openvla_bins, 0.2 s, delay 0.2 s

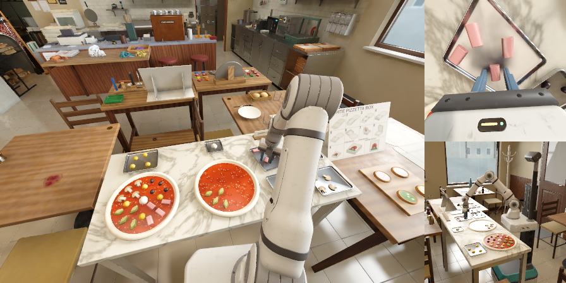R 291 97 871, 0 74 68, 90 29 -32, 37. Base. Camera 1535, 0 -74 -67

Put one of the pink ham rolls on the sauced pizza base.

128 128 128 128 128 128 41 128 128 128
